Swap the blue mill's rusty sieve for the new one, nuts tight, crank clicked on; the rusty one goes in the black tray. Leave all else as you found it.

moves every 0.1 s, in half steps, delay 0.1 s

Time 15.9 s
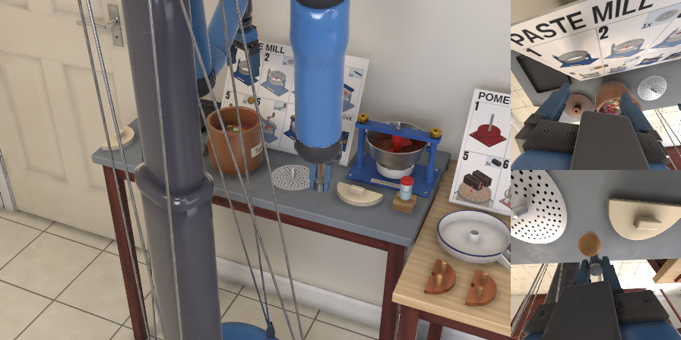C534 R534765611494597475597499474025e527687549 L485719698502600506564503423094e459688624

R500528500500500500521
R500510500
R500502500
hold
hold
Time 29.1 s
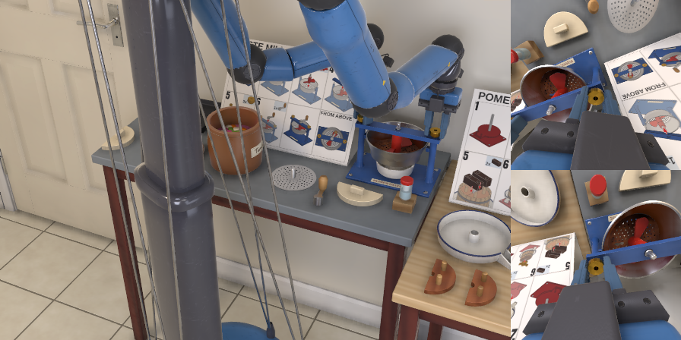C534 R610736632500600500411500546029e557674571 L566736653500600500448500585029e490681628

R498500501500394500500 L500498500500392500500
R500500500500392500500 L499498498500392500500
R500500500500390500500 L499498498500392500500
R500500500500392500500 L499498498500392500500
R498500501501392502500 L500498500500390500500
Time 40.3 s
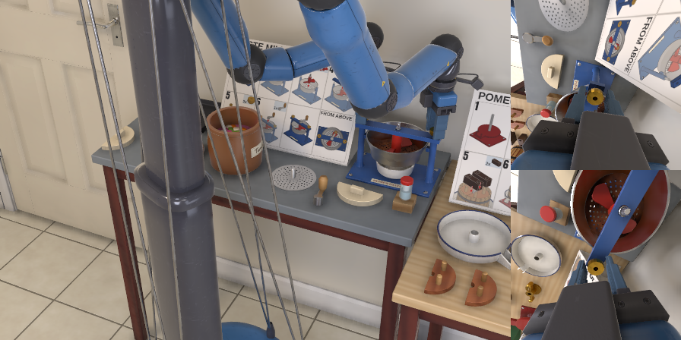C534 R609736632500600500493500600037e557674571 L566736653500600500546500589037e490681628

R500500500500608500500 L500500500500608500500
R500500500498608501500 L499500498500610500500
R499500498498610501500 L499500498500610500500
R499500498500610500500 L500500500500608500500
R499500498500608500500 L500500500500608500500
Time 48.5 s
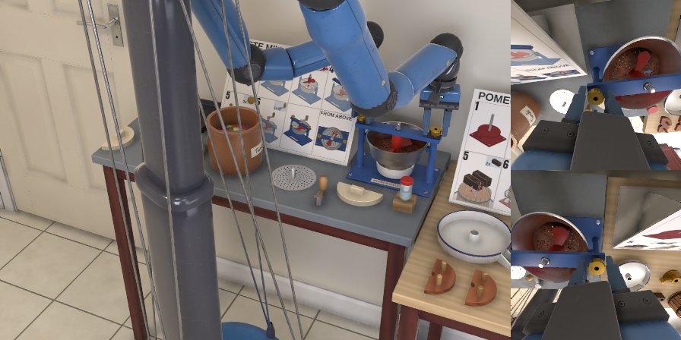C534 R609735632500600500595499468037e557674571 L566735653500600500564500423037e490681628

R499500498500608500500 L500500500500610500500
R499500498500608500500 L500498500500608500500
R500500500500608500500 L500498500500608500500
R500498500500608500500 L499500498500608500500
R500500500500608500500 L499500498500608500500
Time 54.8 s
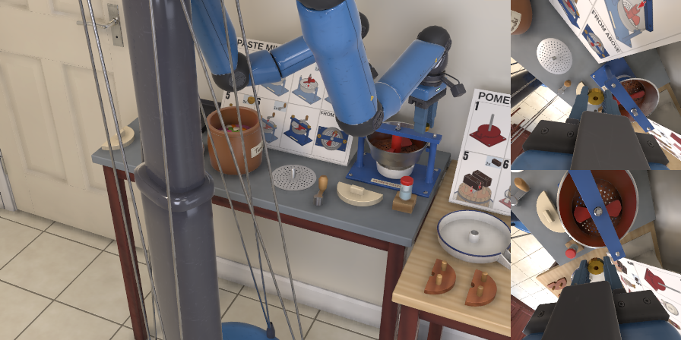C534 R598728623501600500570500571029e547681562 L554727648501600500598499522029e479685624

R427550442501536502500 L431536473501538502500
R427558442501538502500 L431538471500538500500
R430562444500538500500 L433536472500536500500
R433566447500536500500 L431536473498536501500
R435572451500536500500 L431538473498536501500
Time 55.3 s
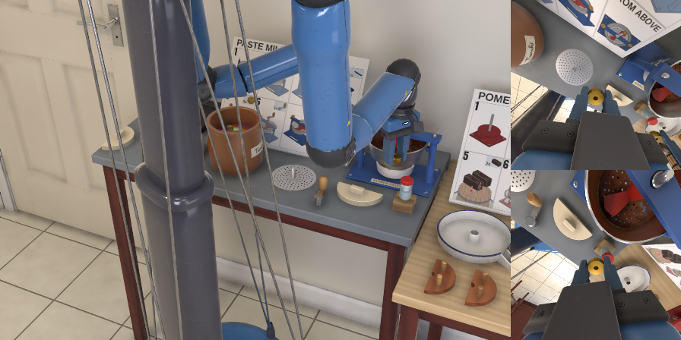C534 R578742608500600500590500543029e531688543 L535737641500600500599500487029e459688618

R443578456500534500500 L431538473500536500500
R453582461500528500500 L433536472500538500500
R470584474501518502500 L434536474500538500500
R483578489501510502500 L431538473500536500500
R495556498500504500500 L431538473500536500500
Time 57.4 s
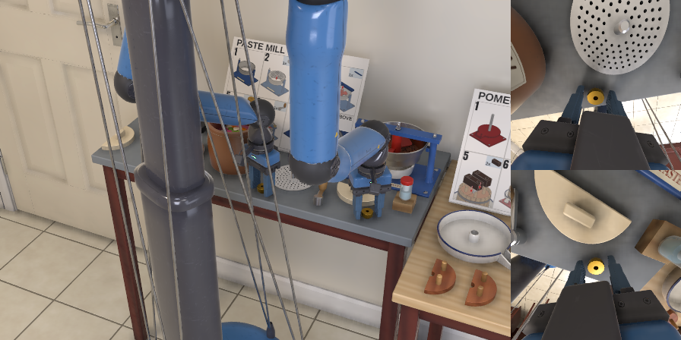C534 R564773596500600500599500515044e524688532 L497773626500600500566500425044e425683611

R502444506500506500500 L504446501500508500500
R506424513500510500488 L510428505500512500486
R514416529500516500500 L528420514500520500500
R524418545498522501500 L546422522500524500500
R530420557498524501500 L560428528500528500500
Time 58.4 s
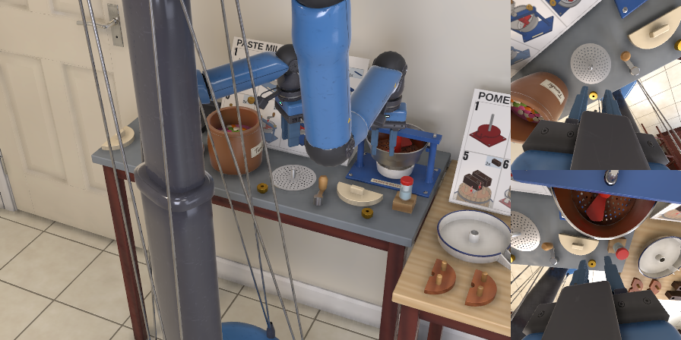C534 R575736617500600500598500482032e533687548 L518739636500600500533500406030e442687613

R542460581500524500500 L543464519500518500500
R542472581500524500500 L525478512500512500500
R534484569500520500500 L511488507
R526498550500514500500
R515522531502508499500 L499498498500500500500
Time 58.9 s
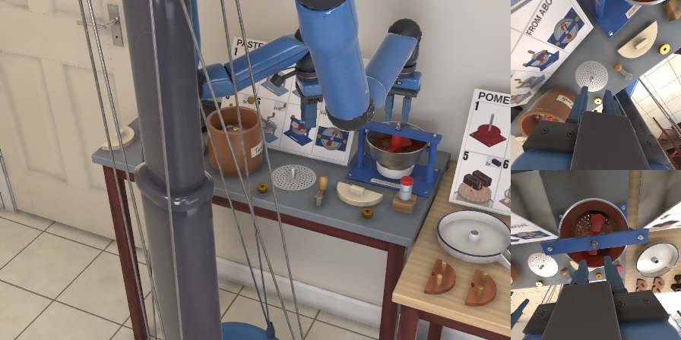C534 R585727636500600499592500462032e546679569 L528731640500600500519500402030e454688616

R506540513502504499500
R501540502 L499500498
R502530499
R500516500
hold
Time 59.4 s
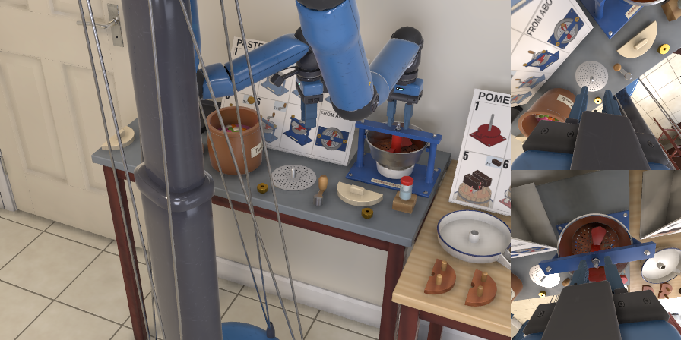C534 R588735642500600500590500456032e548676573 L529730640500600500519500402030e454688616

hold
R500500500500500500468
hold
hold
hold
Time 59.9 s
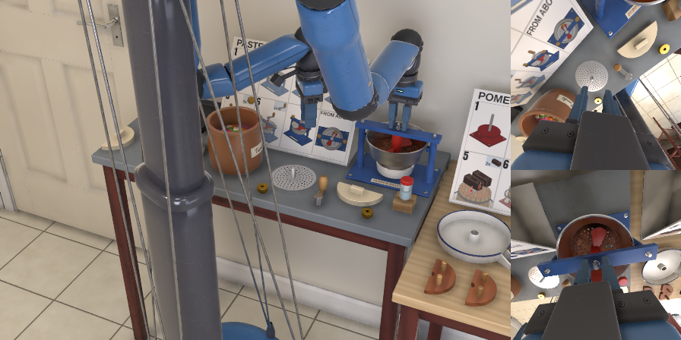C534 R588736642500600500590500456016e548676573 L528730640500600500519500402030e454688616

hold
hold
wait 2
R499486498
R499470498
R500454500
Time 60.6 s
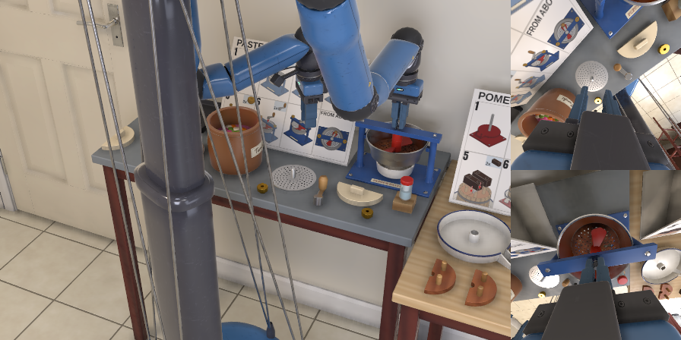C534 R588734642500600500590500457008e548677573 L529730640500600500519500402030e454688616

R500442500
R501430496
R502428489
R505446473
R511472452
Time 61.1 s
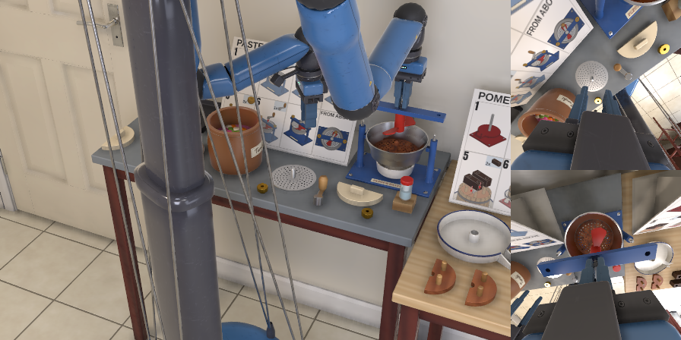C534 R588718640500600500590500456008e548676573 L528730640500600500519500402030e454688616

R518496428
R524508409 L502498499
R525514399 L515498499
R525516399 L532496500
R525520399 L558494501
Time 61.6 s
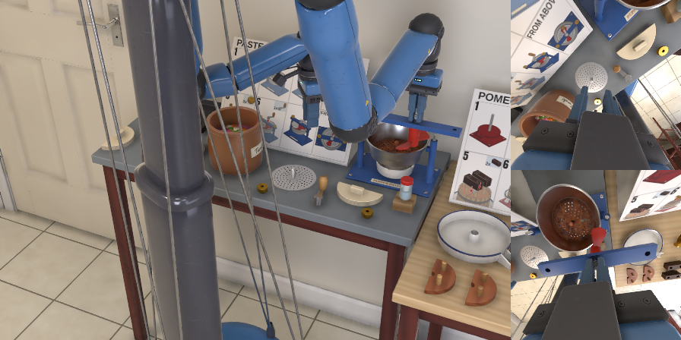C534 R594718617500600500590500457008e546682560 L531730640500600500519500402030e455688617

R523522401 L581492502
R523522407 L596490503
R523520414 L602490503
R516514435 L604492502
R510508461 L603494505
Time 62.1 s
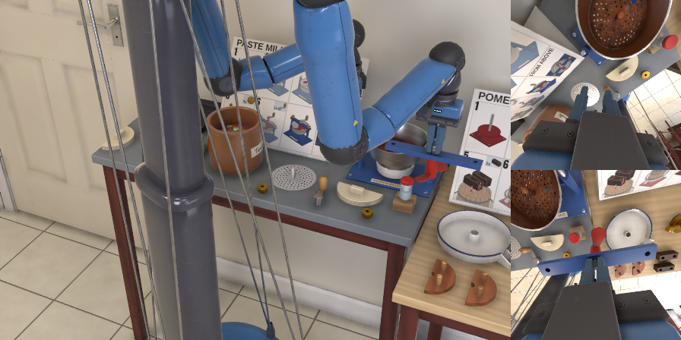C534 R600724594500600500590500457008e539686546 L552728641500600500519500402030e476686622

R504502482 L603496505
L601496504
L590496503
L573500503
L549514502
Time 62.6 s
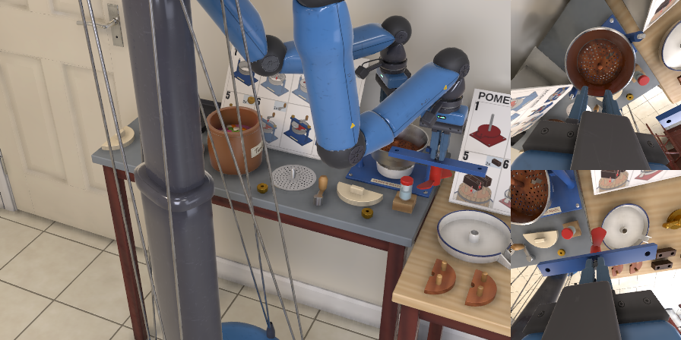C534 R601725588500600500590500457008e538687543 L580728642500600500519500402030e502675626

L530530500
L513536500
R498498501 L503530501
L498518501
hold
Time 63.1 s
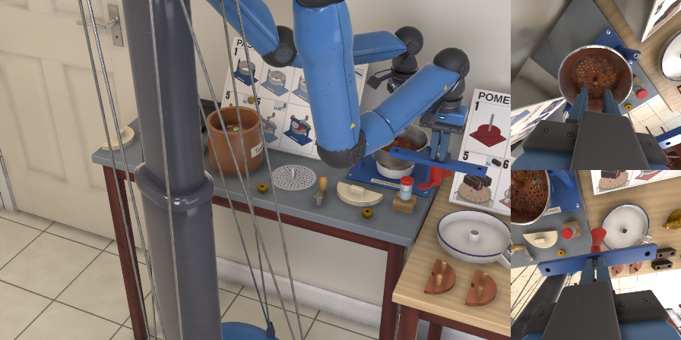C534 R601725588500600500590500456008e538687544 L588735642500600500519500402030e510670627

hold
hold
L498514501
L498532501
L497556499
L498570501
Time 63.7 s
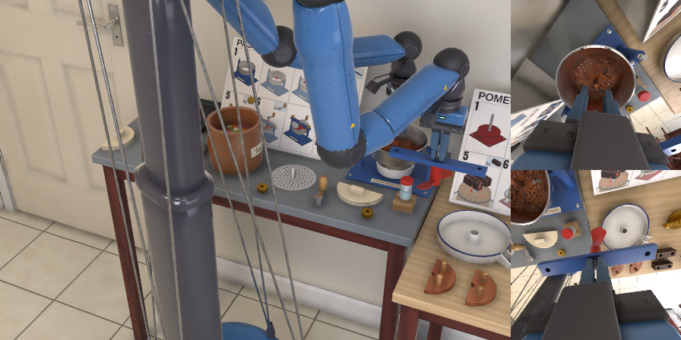C534 R601725588500600500590500456008e538687544 L588739642500600500519500402030e510670627

L498560501
L500538500
L499518498
hold
hold
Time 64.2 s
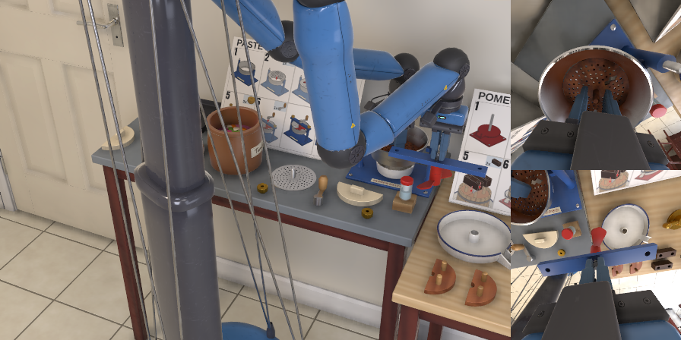C534 R601725589500600500590500457008e538687544 L587752642500600500519500402030e513667628

L498498501500500500470
hold
hold
hold
L500500500
hold
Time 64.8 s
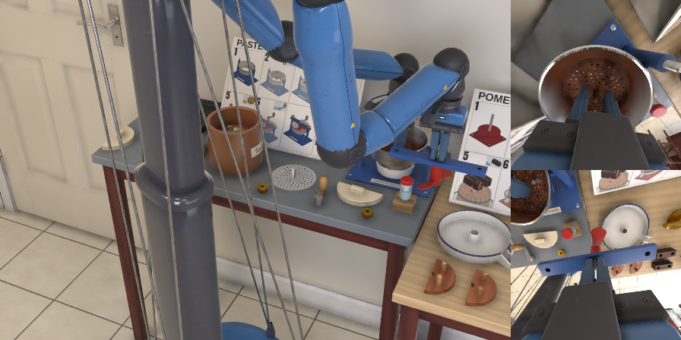C534 R601725589500600500590500457008e538687544 L587752642500600500519500402030e513667628

hold
hold
hold
hold
L500486500
L500470500
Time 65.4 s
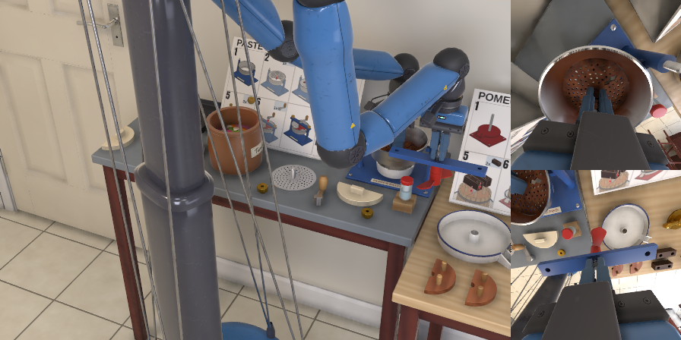C534 R601725589500600500590500456008e538687544 L587752642500600500519500402011e513667628

L499442498
L497420499
L490410501500498500500
L477414508501496502500
L455432516501492502500
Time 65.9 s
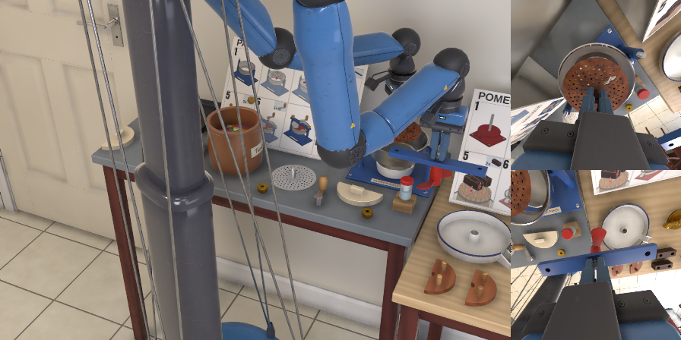C534 R601725588500600500590500457008e538687544 L586733642501600500520500402011e508671627

L432452523498488501500
L412474532498486501500
L398490537501486502500
L393498539501488502500
L392500537501488502500
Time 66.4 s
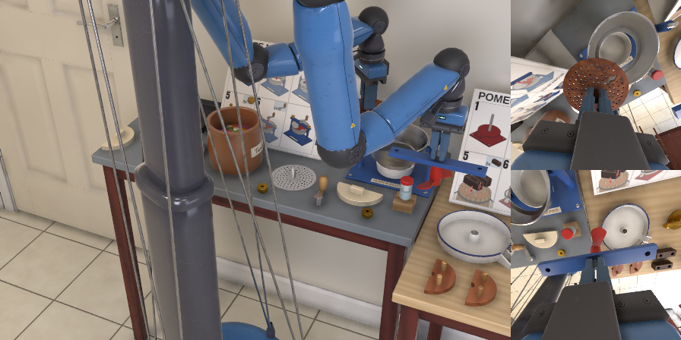C534 R601725589500600500590500457008e538687544 L565724650501600500531500405011e492680627

L394502536501486502500
L395502538501486502500
L397502544501488502500
L399502549500488500500
L402502553500486500500
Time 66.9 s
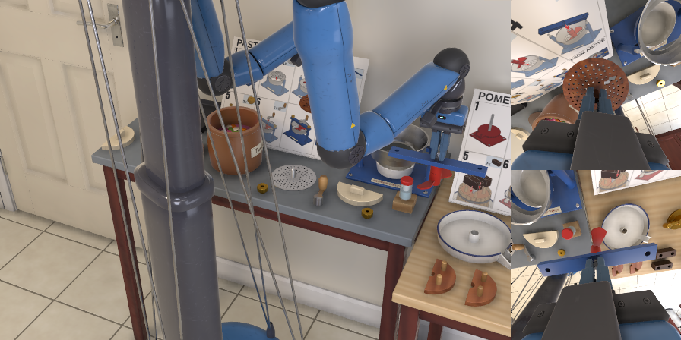C534 R601725588500600500590500456008e538687544 L536724662500600500542500409011e471687625

L402502554501486502500
L403502556501488502500
L403504556501488502500
L403504556501486502500
L404502558501486502500
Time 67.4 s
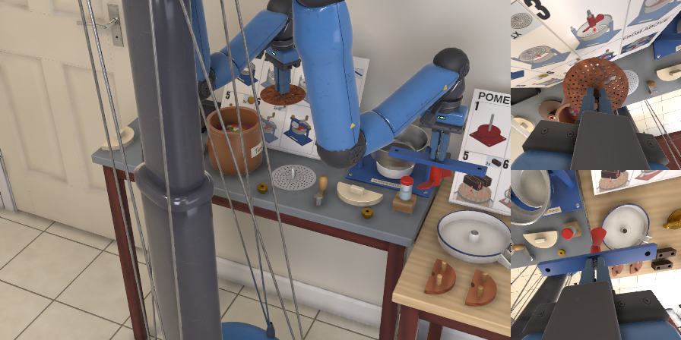C534 R601725589500600500590500457008e538687544 L510725677501600499553499415011e459688620

L404502558501488502500
L403502556501488502500
L403502556501486502500
L402502559501486502500
L404502558501486502500
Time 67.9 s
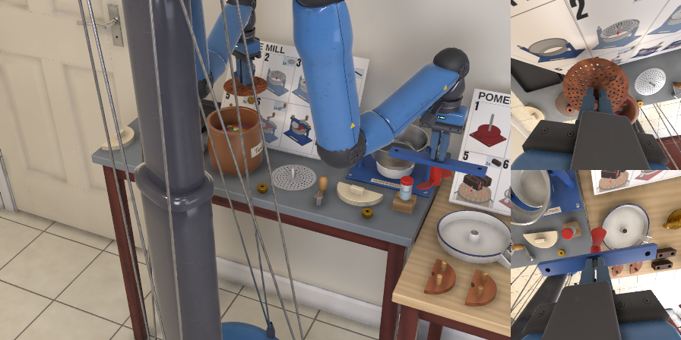C534 R601725589500600500590500456008e538687544 L484726693501600499563499422011e457688620

L403502556501488502500
L406502558501488502500
L411502556501488502500
L431504551501490502500
L448512547501490502500
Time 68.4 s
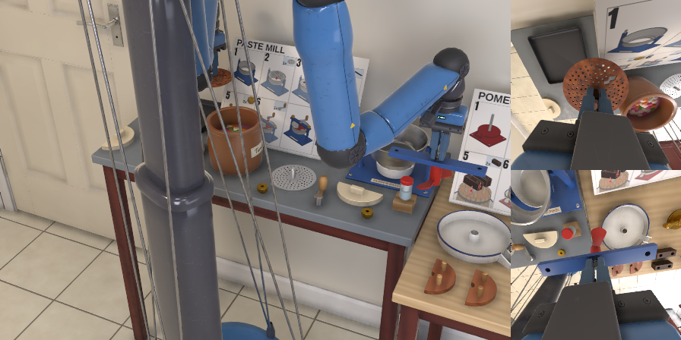C534 R601725589500600500590500457008e538687544 L459726708500600499572499430011e457687630

L455536549501490502500
L455558555502490499500
L456576557502488499500
L459586552503486501500
L464588544501486502500
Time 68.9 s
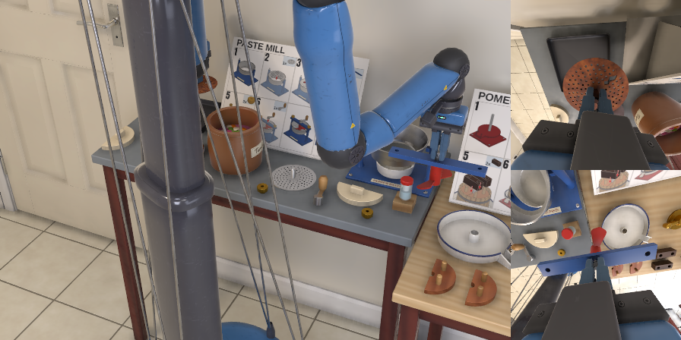C534 R601725588500600500590500457008e538687544 L448741723500600499579499438011e454685642

L470584536500488500500
L479562524502492499500
L488538515503496501500
L496518506
L500504500500498500500
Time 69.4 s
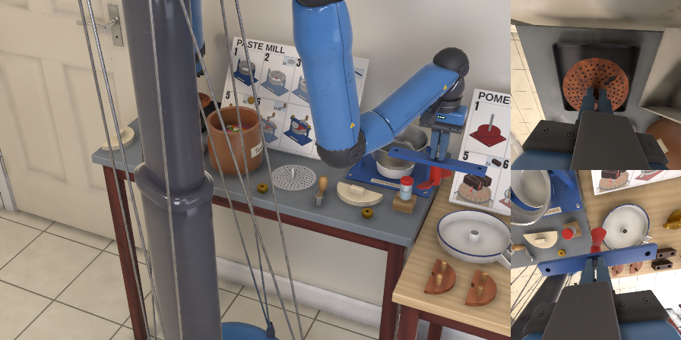C534 R601725589500600500590500457008e538687544 L442759730500600500583500444011e451681653

L500498500
hold
L500502500
L499512498
L499524498
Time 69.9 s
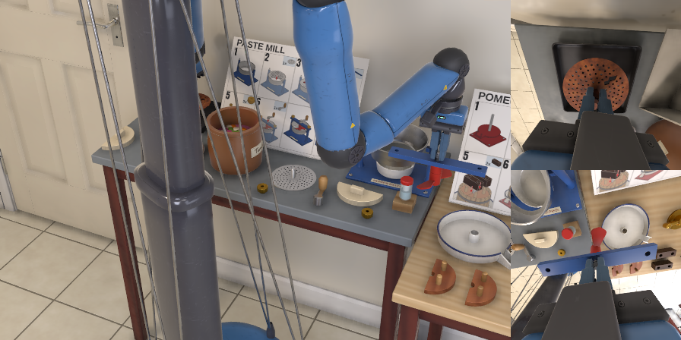C534 R601725589500600500590500457008e538687544 L442759730500600500584500445011e451680654

L500538500
L500548500
L498538501
L498524501502500499519
L500508500
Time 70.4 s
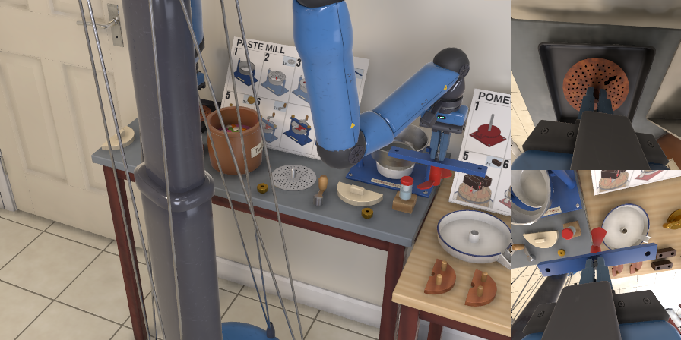C534 R601725589500600500590500457008e538687544 L442769730500600499584500445011e451678658

hold
L500500500
hold
hold
hold
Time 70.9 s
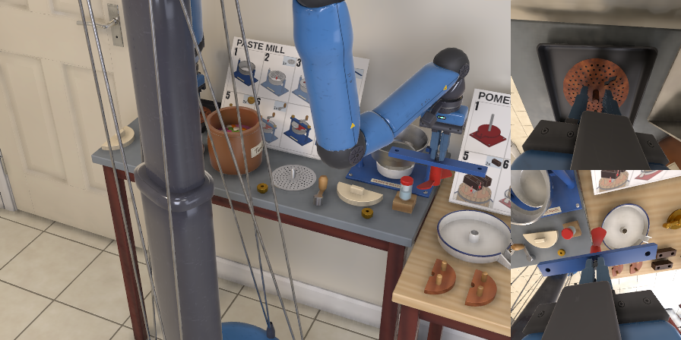C534 R601725588500600500590500456008e538687544 L442770730500600500584500445030e451678658

hold
L499484498
L499464498
L502438495500502500500
L508414491500504500503
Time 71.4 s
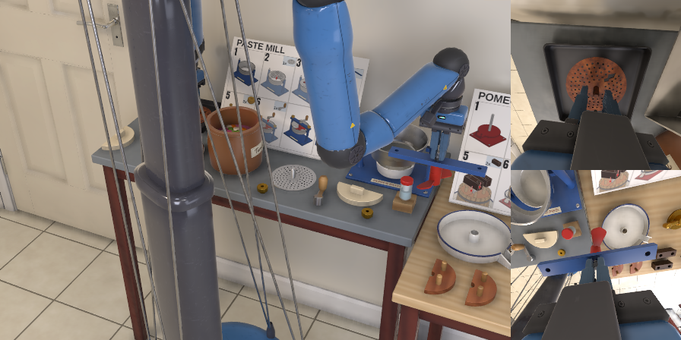C534 R601725589500600500590500457008e538687544 L442767730500600500584500445030e451679656

L513402483498504501500
L521400474498504501500
L529408467500506500500
L535416461499506498500
L540428455497506499500
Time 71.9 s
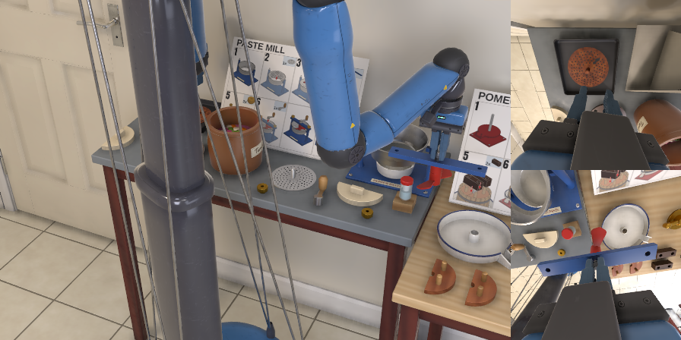C534 R601725589500600500590500456008e538687544 L447739724500600501581501441033e454684645

L544444449498506501500
L553468438498506501500
L560488429497506499500
L566500422497506499500
L572506419500506500500
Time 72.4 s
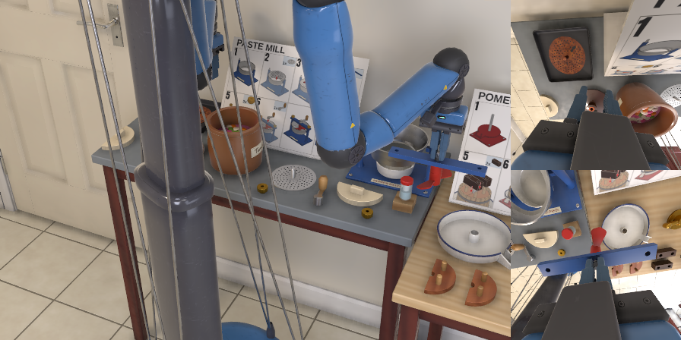C534 R601725589500600500590500456008e538687544 L461729707500600500577500437033e457687631

L571508417500506500500
L571510417499506498500
L572510419499506498500
L572508419497506499500
L571508417497506499500
